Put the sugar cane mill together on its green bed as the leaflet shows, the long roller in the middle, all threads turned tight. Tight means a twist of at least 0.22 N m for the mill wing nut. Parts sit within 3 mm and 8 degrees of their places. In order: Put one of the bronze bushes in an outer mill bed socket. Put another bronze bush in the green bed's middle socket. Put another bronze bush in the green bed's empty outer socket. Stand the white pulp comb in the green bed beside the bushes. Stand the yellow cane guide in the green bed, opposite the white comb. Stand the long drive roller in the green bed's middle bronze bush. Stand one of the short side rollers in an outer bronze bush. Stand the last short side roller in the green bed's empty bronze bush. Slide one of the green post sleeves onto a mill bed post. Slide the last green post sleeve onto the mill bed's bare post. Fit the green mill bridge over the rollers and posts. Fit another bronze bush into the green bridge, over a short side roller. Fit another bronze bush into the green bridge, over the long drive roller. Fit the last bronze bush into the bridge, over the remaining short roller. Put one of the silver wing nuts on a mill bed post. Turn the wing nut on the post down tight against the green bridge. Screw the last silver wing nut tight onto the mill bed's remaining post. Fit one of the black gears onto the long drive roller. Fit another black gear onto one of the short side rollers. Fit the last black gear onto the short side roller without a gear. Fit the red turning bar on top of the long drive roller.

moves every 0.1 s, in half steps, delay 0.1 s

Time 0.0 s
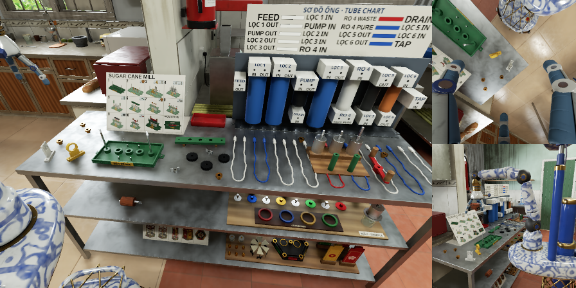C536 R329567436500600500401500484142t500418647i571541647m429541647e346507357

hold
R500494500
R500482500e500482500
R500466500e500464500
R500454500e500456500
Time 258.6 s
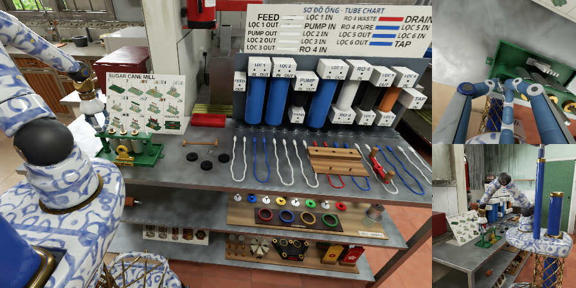C536 R373626453500600500597500474011t500484646i509504645m497513645e356510394

R497500497499446499500t500498500i501500500m499500500
R497500497499432499500t500497500i501500499m498500500
R499500499500438500500t500497500i501500499m498500500
R499502499500452500500i501499499m498500500
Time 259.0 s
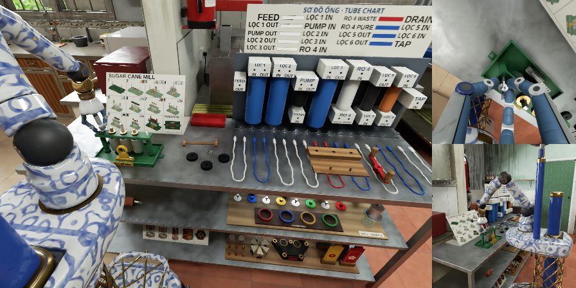C536 R373625453500600500599499516016t500481646i512507646m495514645e359508394

R499500499500474500500t500491501i509504500m488502501
R500500500500492500500t500489501i511505500m486501501
R500500500i510505500m487499501
Rt500499500i504503501
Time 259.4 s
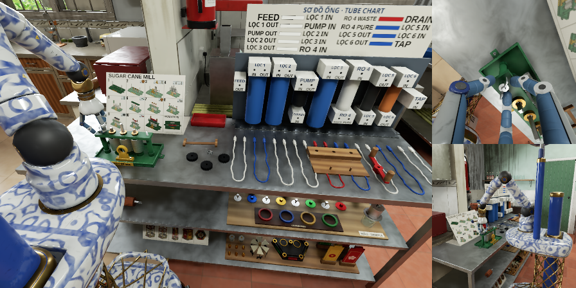C536 R373626453500600501595500532032t500472647i520511646m485515645e362506395

Rt500504500i500501501m495499501
Rm496499501
Rm496499501
hold
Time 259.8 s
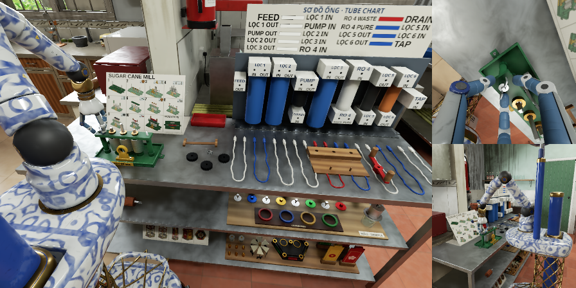C536 R373625453500600501595500532034t500475647i522513647m479512646e362506395

hold
R500498500m498500501
R500490500
R500476500m500500501
R501460499m501500500
R511446500500498500500e513480470
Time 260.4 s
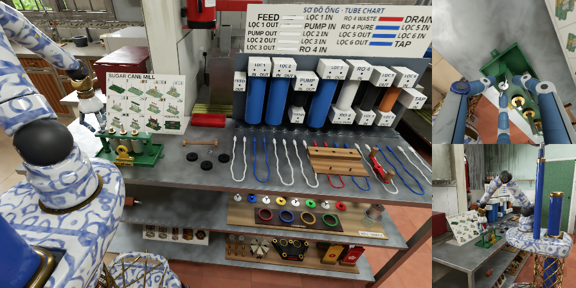C536 R373623453500600501595499532035t500475647i522513647m476512647e363505393

R525438500499494499500t500498500i502501500m500501499
R559440500499492499500
R592450501500490500500
R615466501500488500500
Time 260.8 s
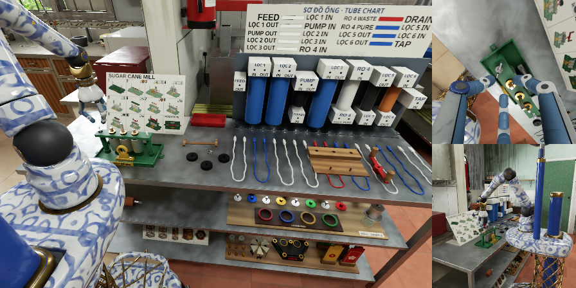C536 R379611453501600501594499535037t500473647i523513647m477513647e368500388

R624478499499486499500
R626488498497486497500
R624496499499484499500
R624498499499482499500e536510538
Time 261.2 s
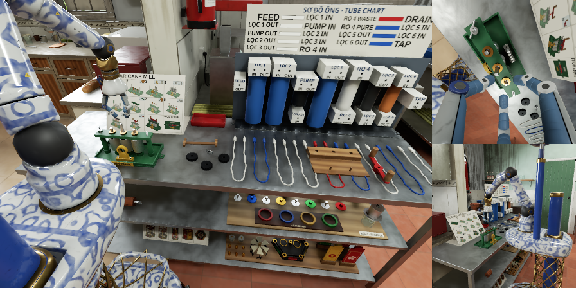C536 R405605453500600501590500545038t500473647i524514647m477513646e380497390

R624500499499482499500
R622500499500482497500
R623502498500482497500
R622506499501482499500
